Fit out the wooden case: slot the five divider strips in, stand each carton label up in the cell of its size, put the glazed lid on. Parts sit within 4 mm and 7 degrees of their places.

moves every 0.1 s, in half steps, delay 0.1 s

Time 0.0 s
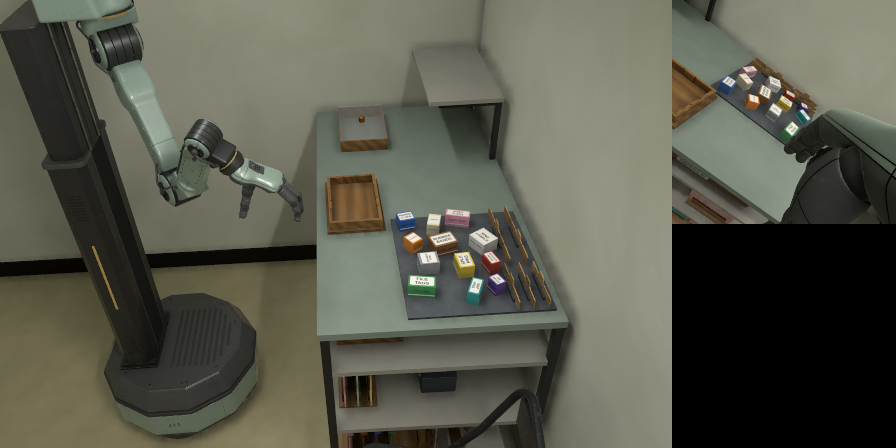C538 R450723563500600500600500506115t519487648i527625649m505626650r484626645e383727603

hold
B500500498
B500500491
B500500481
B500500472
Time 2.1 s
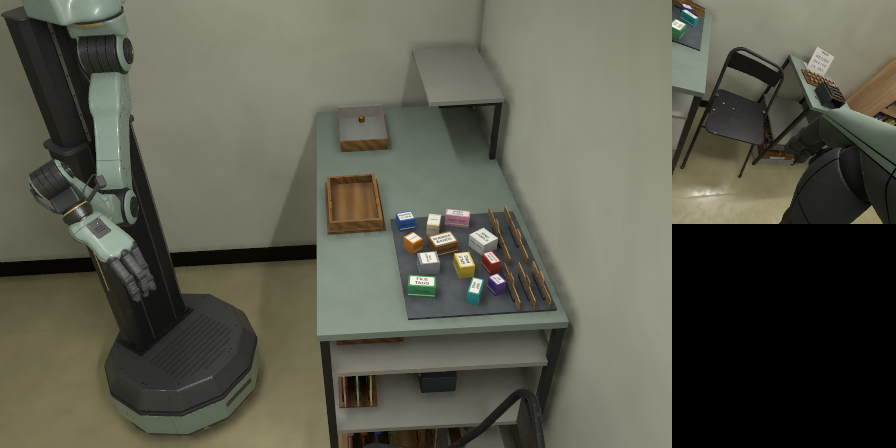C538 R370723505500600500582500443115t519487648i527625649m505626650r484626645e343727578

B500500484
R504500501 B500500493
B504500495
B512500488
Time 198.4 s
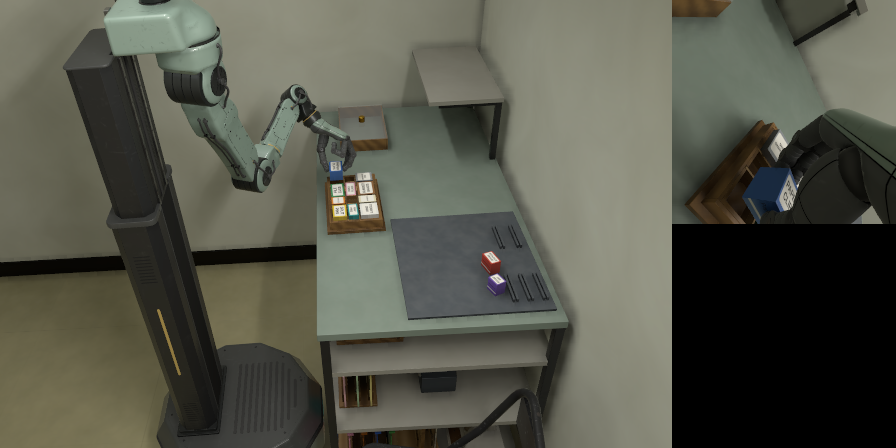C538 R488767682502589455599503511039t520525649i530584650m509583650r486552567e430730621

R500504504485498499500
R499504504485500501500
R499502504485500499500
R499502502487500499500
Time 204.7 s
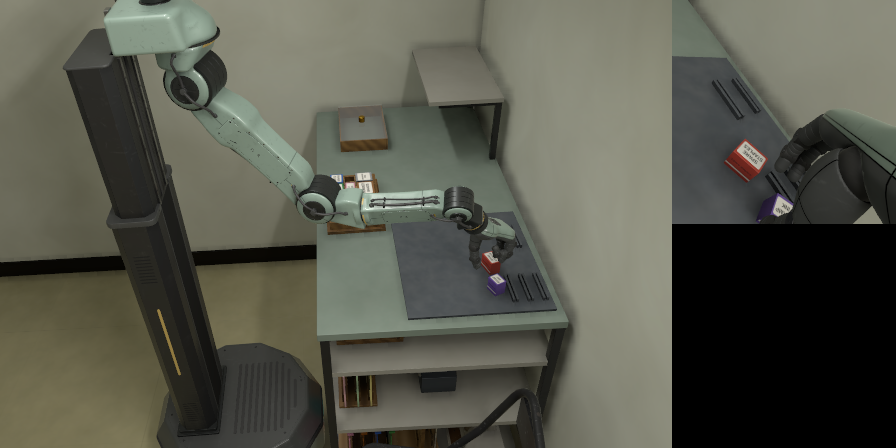C538 R593768557500600499590500543051t519521649i530591650m508591650r486549580e486711560

R517530483
R504522495
R500506500
hold
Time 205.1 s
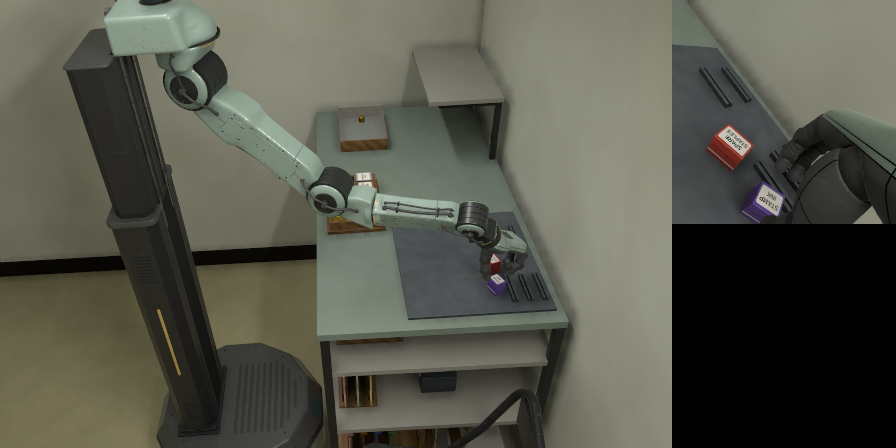C538 R597772553500600500590500544051t519521649i530591650m508591650r486549580e489707558

hold
hold
hold
hold
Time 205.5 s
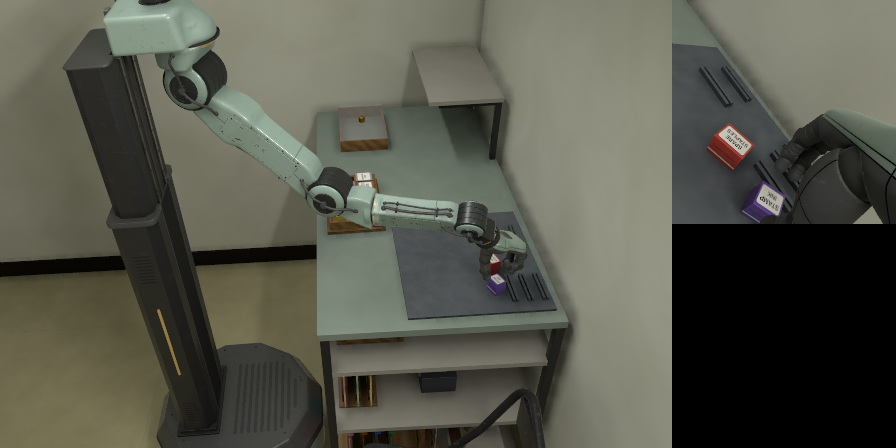C538 R597772553500600500590500544051t519521649i530591650m508591650r486549580e489707558

R501500503
hold
hold
hold
R500514500t500504500i501497500m500497500
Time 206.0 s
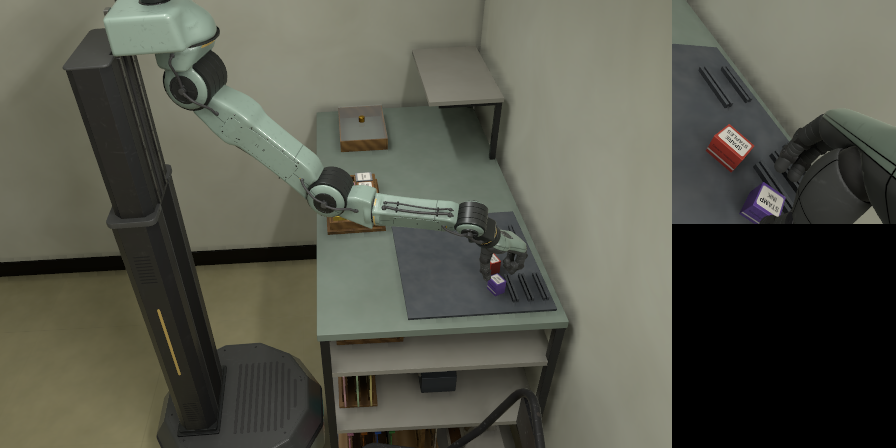C538 R597772553500600500590500544051t519521649i530591650m508591650r486549580e489707558

R498526499t500506500i501495500m500495500
R498530499
R501526498t500505500i500495500m500495500
R500514500t500504500i500495500m500495500
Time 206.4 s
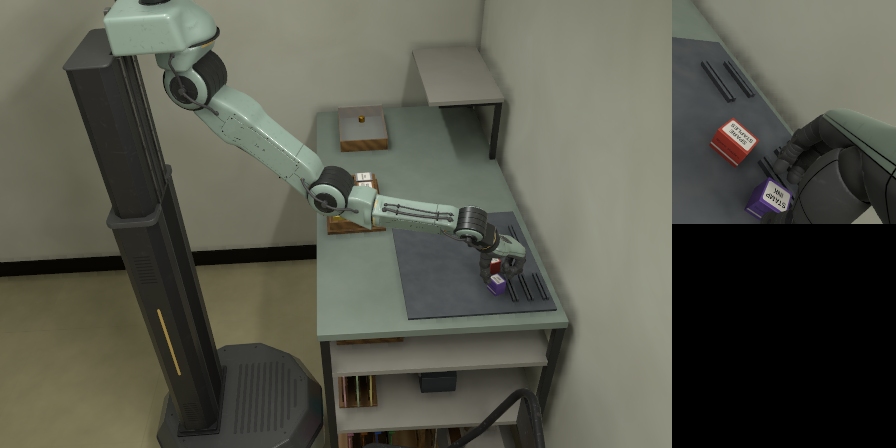C538 R597777553500600500590500544042t519526649i531586650m508587650r486549580e490706558

Rt500505500i500495500m500495500
R500500500t500505500i500495500m500495500
Rt500505500i500495500m500495500
Rt500505500i500495500m500495500
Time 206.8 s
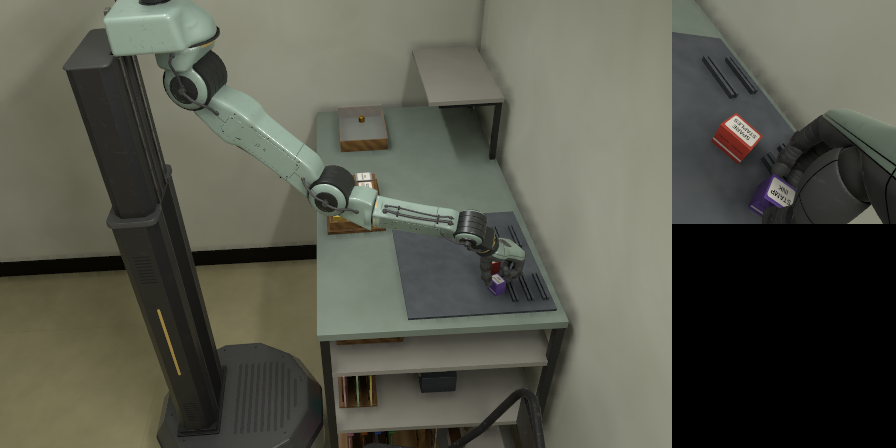C538 R597779553500600500590500544030t519532649i531580650m508581650r486549580e490706558

Rt500502499i499499500m500499500
Rt501507498i499498499m500499499r500500498
Rt501509498i499497499m500498499r500500496
Rm500497498
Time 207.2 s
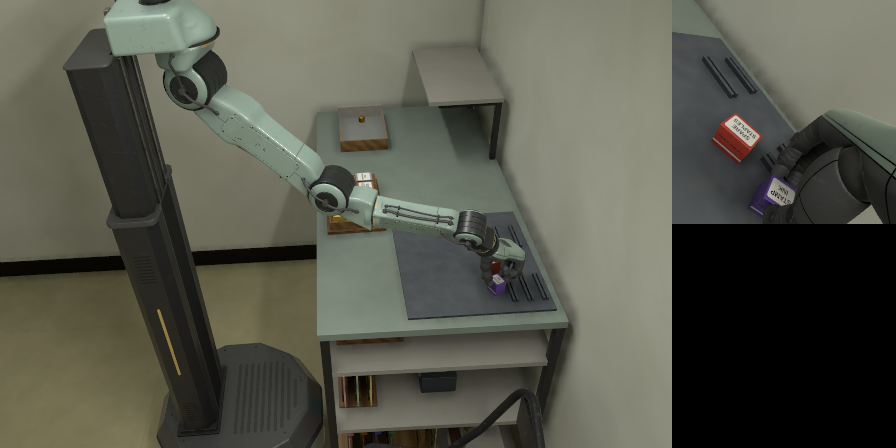C538 R597779553500600500590500544028t520533649i531579650m508580650r486549579e490706558

R500496500i500495499m500496498r500500496
R500474500r500500497
R499448502m500496499r500500497
R496430505t500508498i499496499r500501497
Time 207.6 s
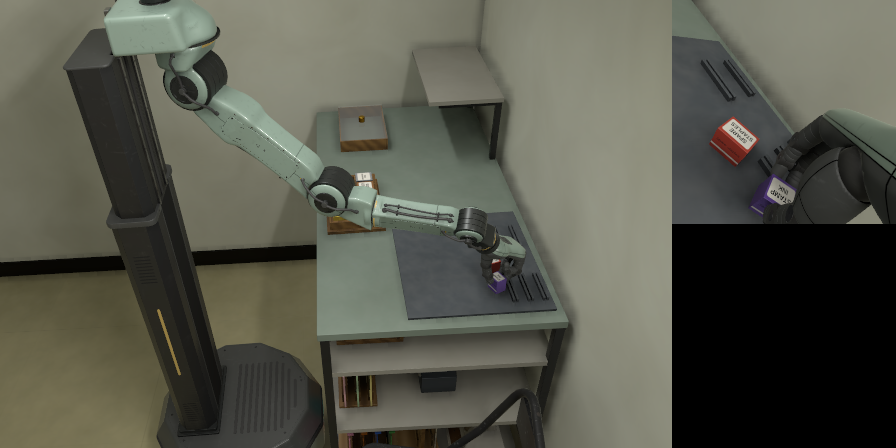C538 R597773553500600500590500544027t520533649i531579650m508579649r486549574e489707558

R490426509500502500500
R473446526500504500500r500501497
R456472543499504502500
R448486553499506502500r500501497
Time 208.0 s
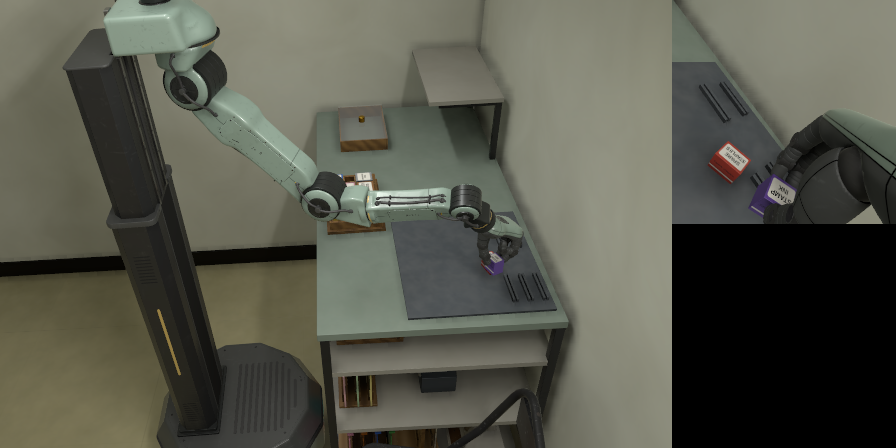C538 R591761559501600499591500542027t519533649i531579650m508579650r486550570e482715562

R440492563498508499500
R430500572498508499500
R421502579497508501500t501508498r500501499
R414502585499508502500
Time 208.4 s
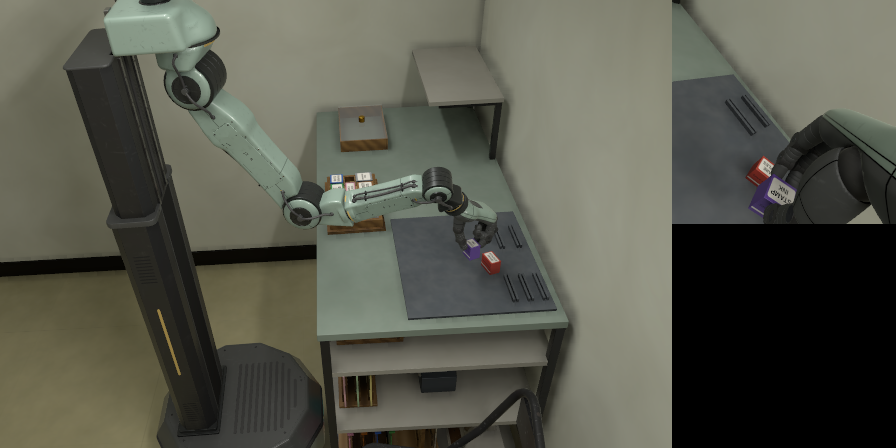C538 R579760571502600498593499536027t519533649i531579650m508579650r486551568e471724568

R414502587499510502500
R414502587497510501500
R411502588497510501500
R411502588497510501500
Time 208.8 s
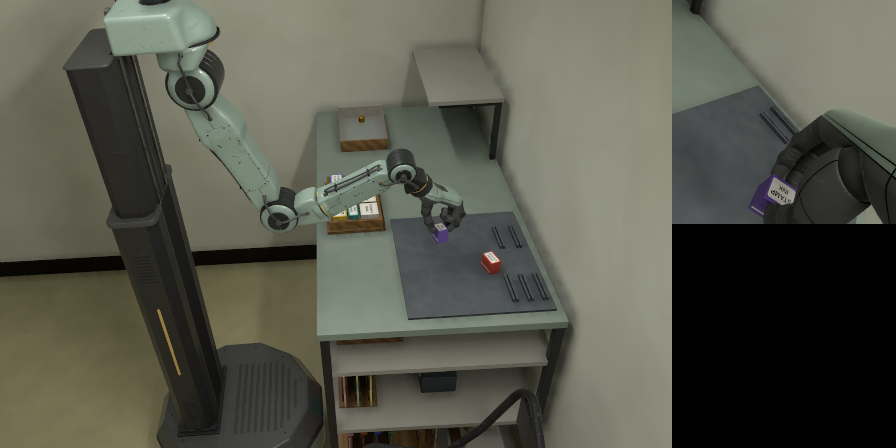C538 R557760593502600496596500528027t519533649i531579650m508579650r486551568e449735579

R413502589499510502500
R414502587499508502500
R414504587497508501500
R414502587497510501500
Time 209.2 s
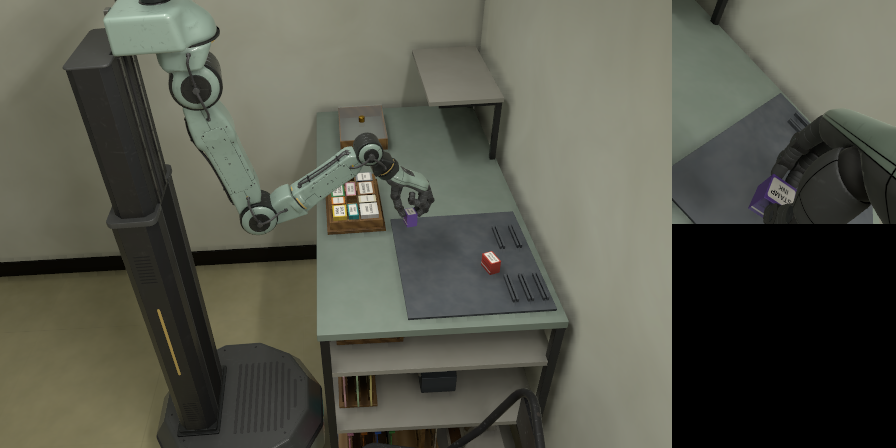C538 R538760612502600494598500521027t519533649i531579650m508579650r486551568e434739583

R414502587500510500500
R415502583500510500500
R418502582497508501500
R419500583497508503500
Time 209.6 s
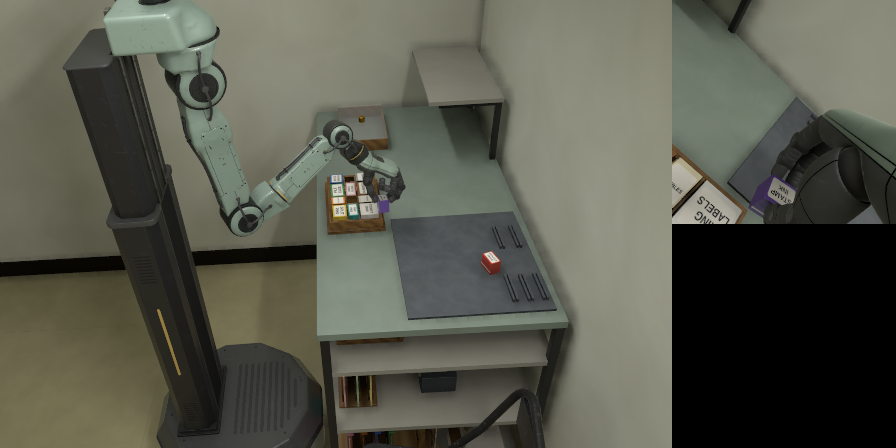C538 R520760631502600492599499513027t519533649i531579650m508579650r486551568e425741584

R420502581499508502500
R424504576499508502500
R438510562499508502500
R461522541
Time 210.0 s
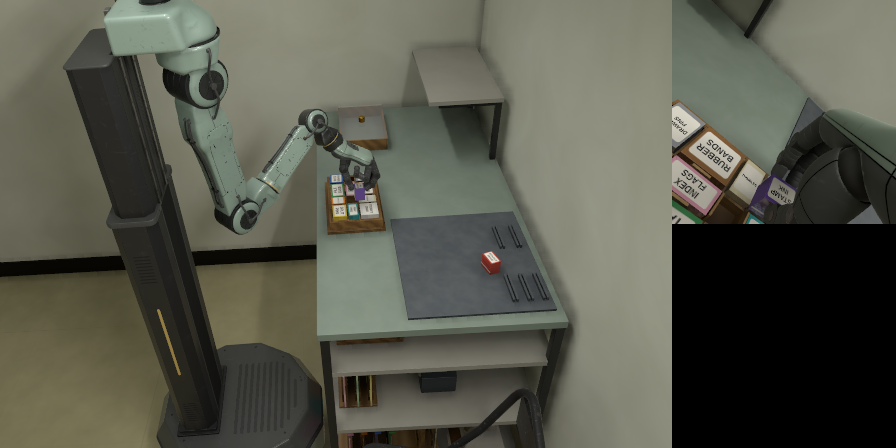C538 R504761647502600491600499506027t519533649i531579650m508579650r486551568e423741587

R481524523
R493514508
hold
hold
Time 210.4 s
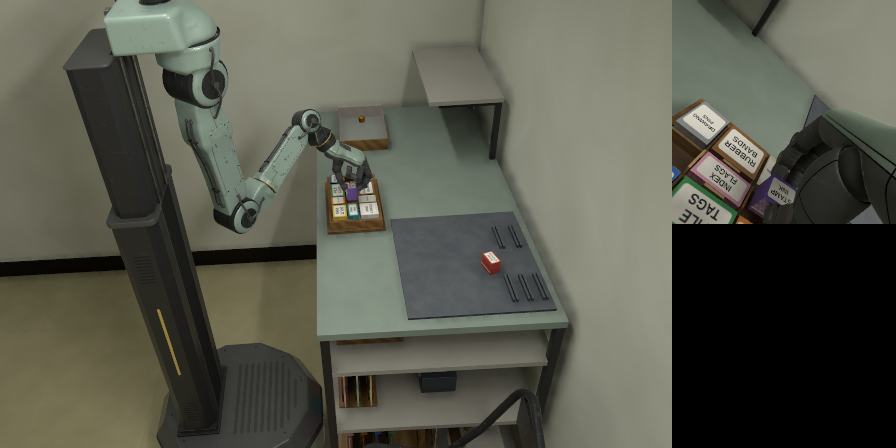C538 R501765650501600491600500506027t519533649i531579650m508579650r486551568e422741586

hold
R500498500502502501500
R498500499
R498506499501502498500
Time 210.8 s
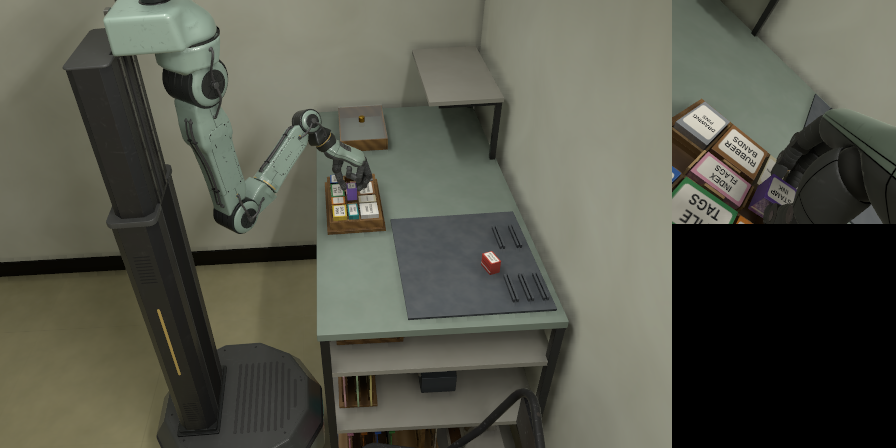C538 R501765650500600492600500505027t519533649i531579650m508579650r486551568e422741586

R497510501
R499508502
R499504502
R499506502502500501500
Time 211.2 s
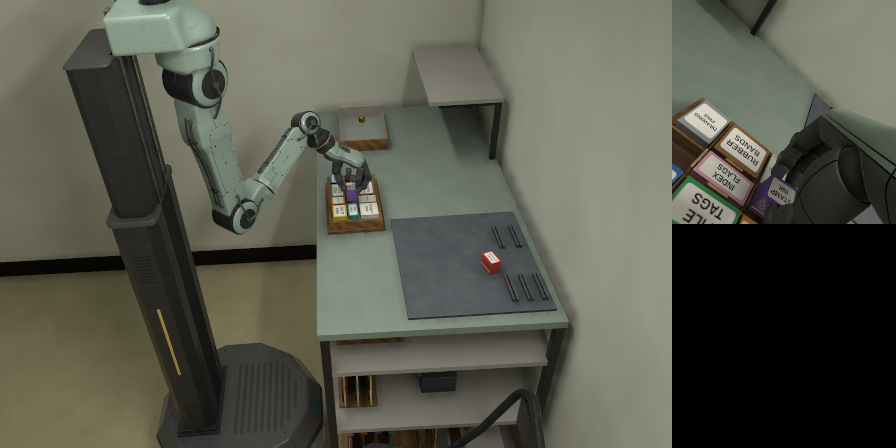C538 R501766651501600492600499505027t519533649i531579650m508579650r486551568e421741586

R500510500504500501500
R501512492510500502500
R501516487517500500500
R499522491513500501500
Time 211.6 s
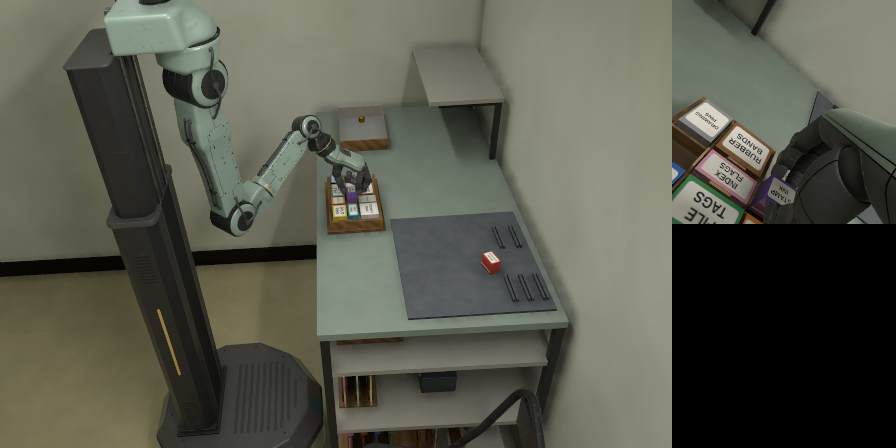C538 R501769650500600497600500505027t519533649i531579650m508579650r486551568e420741584

R500524496
R500516500
R497512501500500500500
Rt501506499i500494499
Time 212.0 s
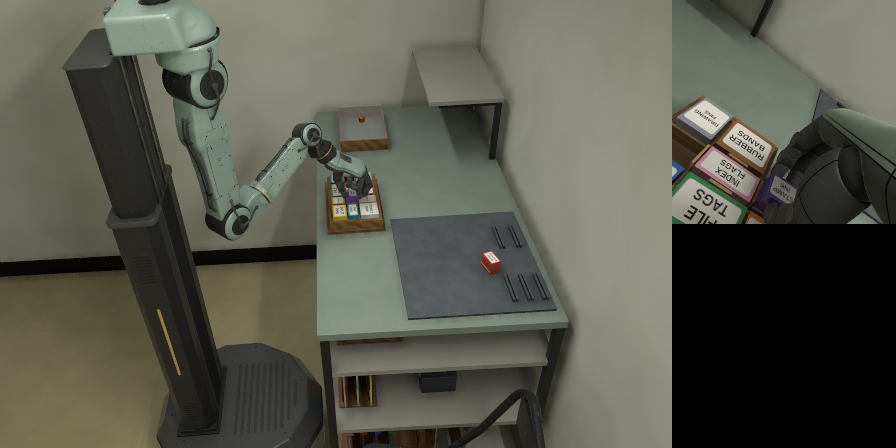C538 R501772649501600502600499504027t519534648i531580650m508580650r486551568e417741580

hold
R498504499
R498490499
R497476501
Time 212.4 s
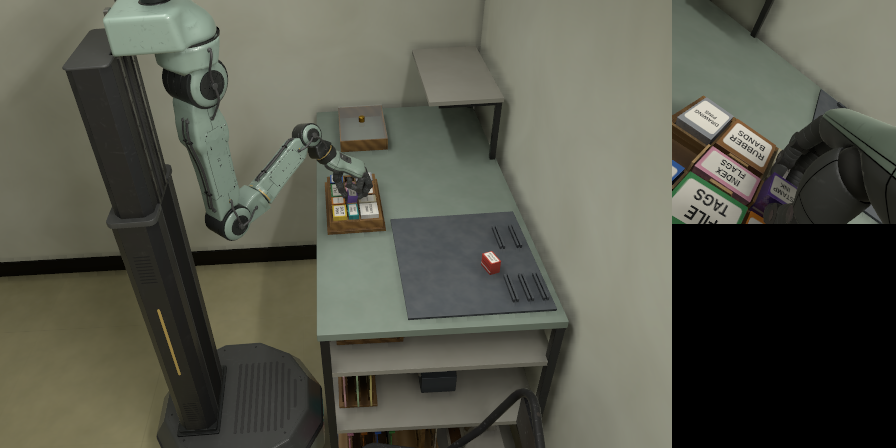C538 R501771649501600502600499505027t520534648i531579650m508580650r486551568e417741580

R499466502
R500466500
R501478498
hold
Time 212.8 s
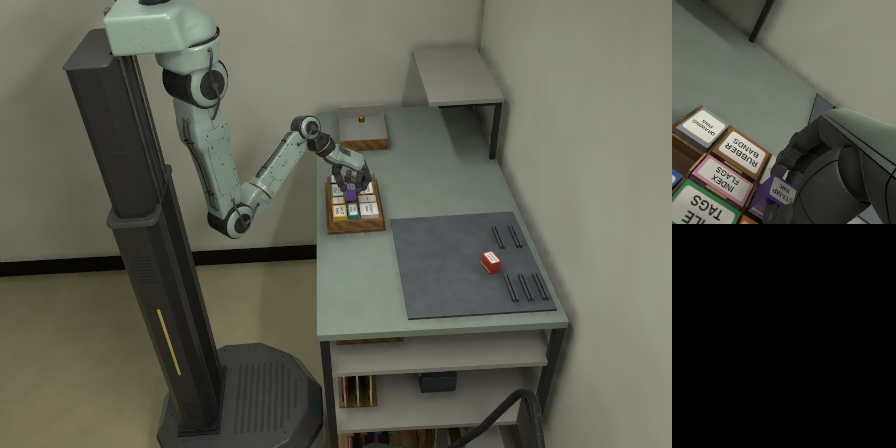C538 R501765649501600502600499505027t519533649i531579650m508579650r486551568e419741582

hold
hold
R497500501497500497500
R497500503493500491500
R496500505492500488500
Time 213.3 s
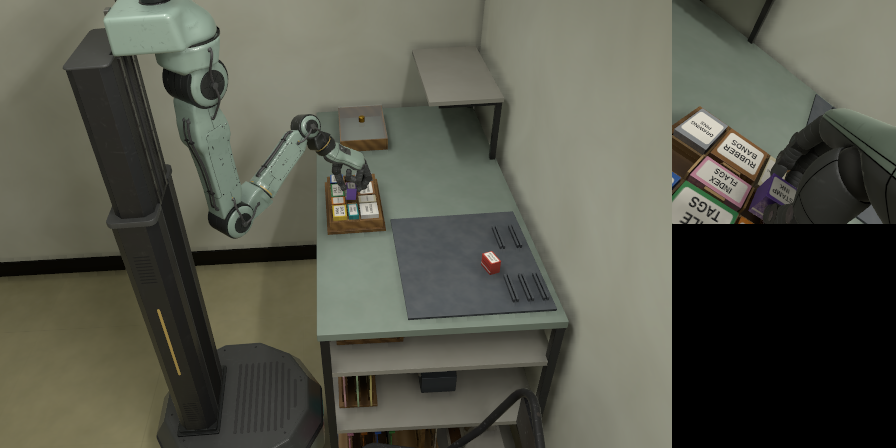C538 R500765649502600500600498505027t519533649i531579650m508579650r486551568e419741582

R496500505492500488500
R496500505493500491500
R496500505495500492500
hold
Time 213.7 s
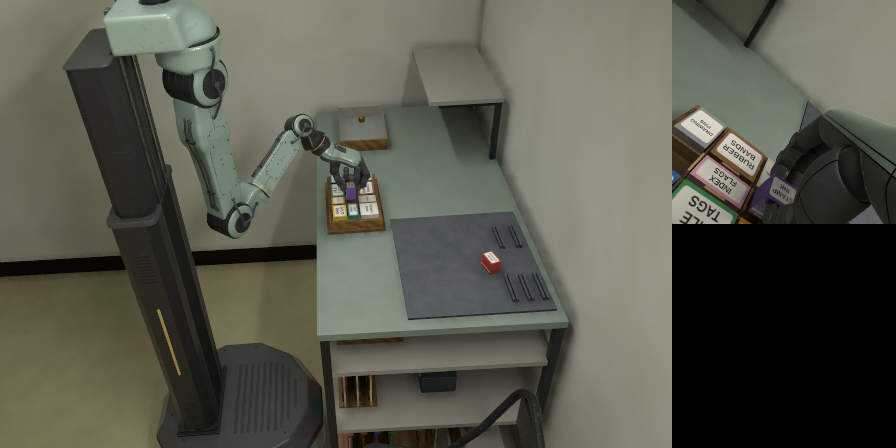C538 R500765650510599494599491505027t520533649i531579650m508579650r486551568e418741582

hold
R500500500500500500500
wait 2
R501500498
R503502499
R503508499
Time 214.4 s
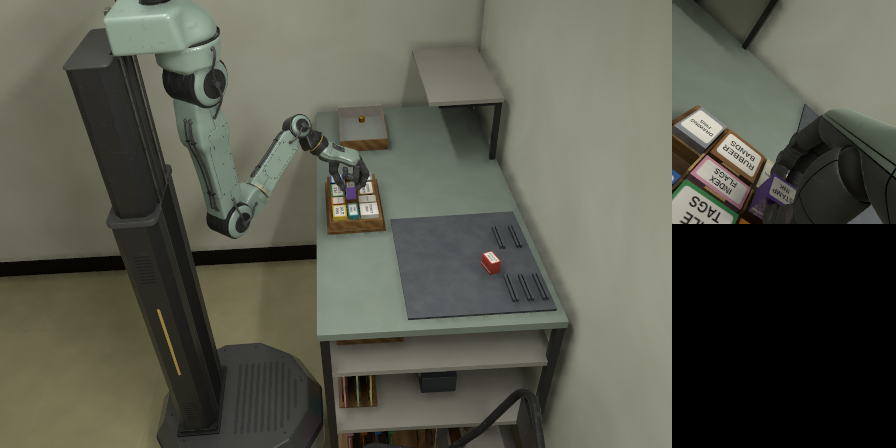C538 R500765650512599493599488505027t520533649i531579650m508579650r486551568e418741582

R500512500
R499508502
R499504504
R499504502
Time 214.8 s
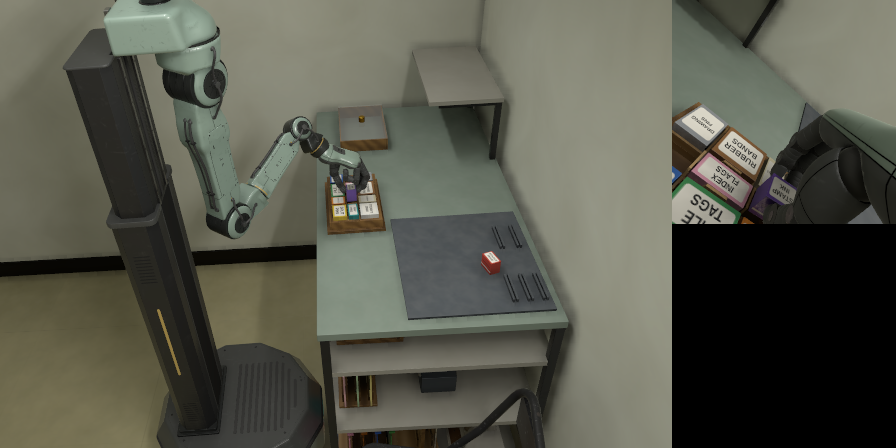C538 R500767651512599493599488505027t520533649i531579650m508579650r486551568e418741581

R500508500502500501500
R500514494510500502500
R500520489517500500500
R500522489513500501500
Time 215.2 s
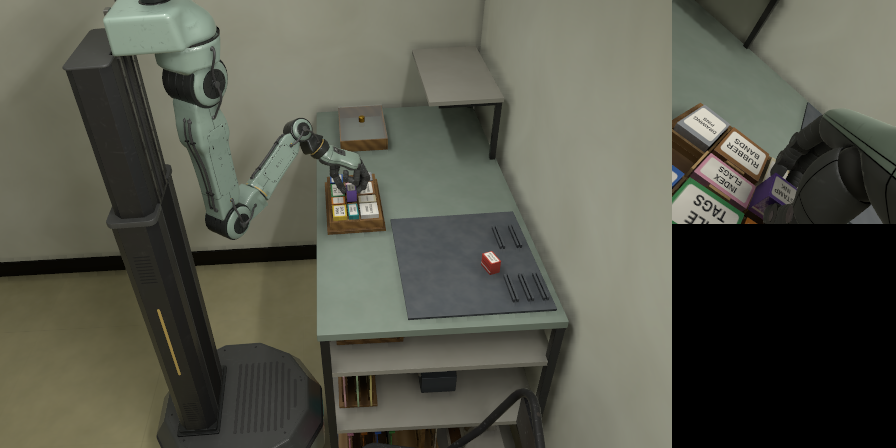C538 R500769650512599498599489504027t519533649i531578650m508579650r486551568e415741578

R500520496
R499514502
hold
hold
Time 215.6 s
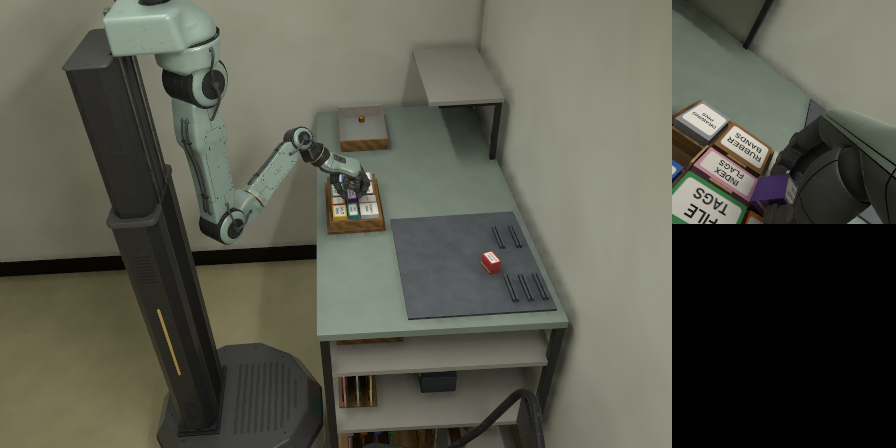C538 R500771649511599502599488504027t519533649i531578650m508580650r486551568e414741576

Rt503508499i499497499
hold
R499490502
R499476502
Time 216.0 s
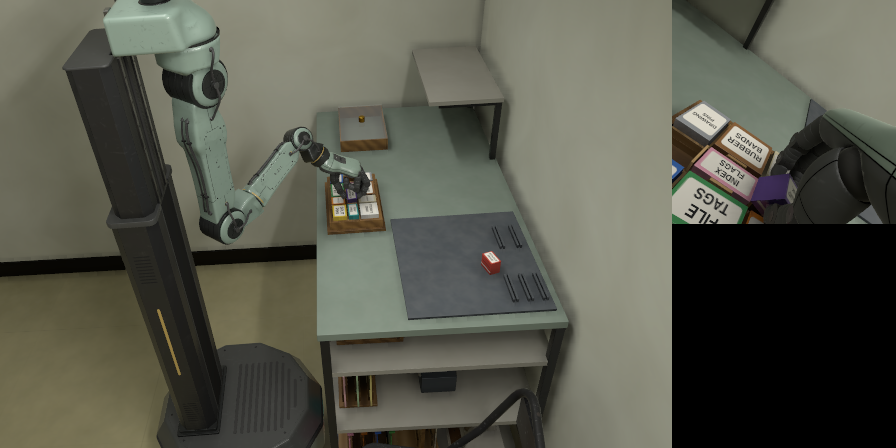C538 R500771649511599502599489504027t519533649i531578650m508580650r486551568e414741576

R501470503
R500474500
R501484498
hold
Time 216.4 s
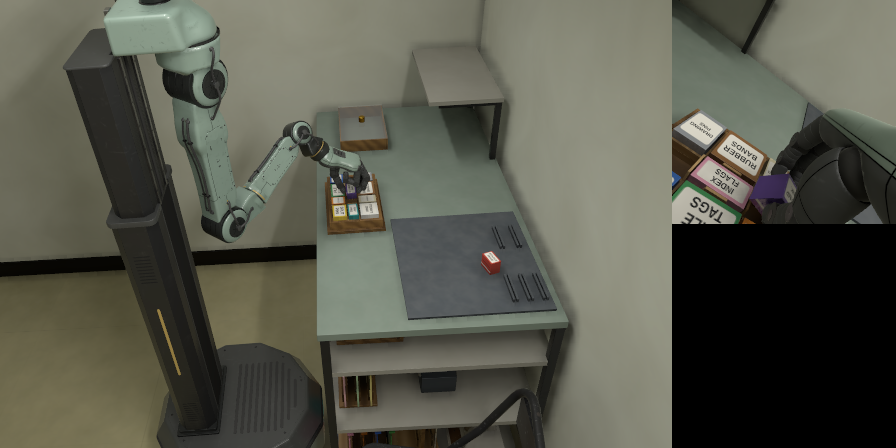C538 R500766650511599502599488504027t521533649i531579650m508579650r486551568e415741578

R500500500
hold
hold
R499500502496500500500
R501500503489502500500
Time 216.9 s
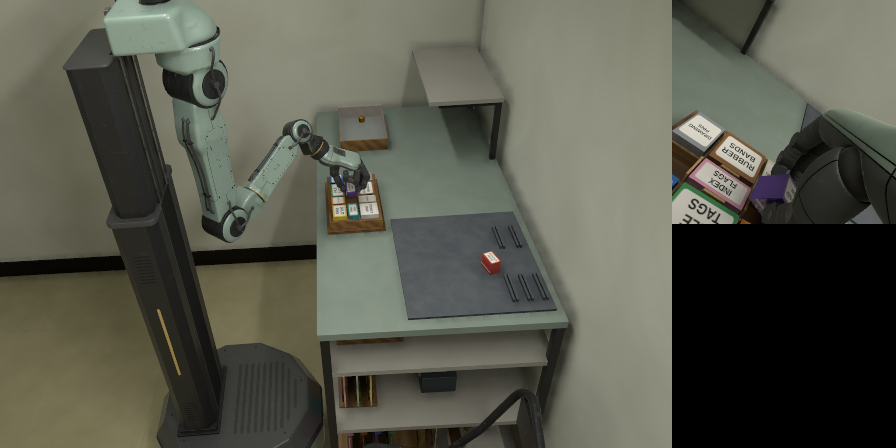C538 R500765650511599502599489504027t521533649i531579650m508579650r486551568e415741578

R500502504485502501500
R500502504485500501500
R500502504485500501500t500508498
R500500504487500501500
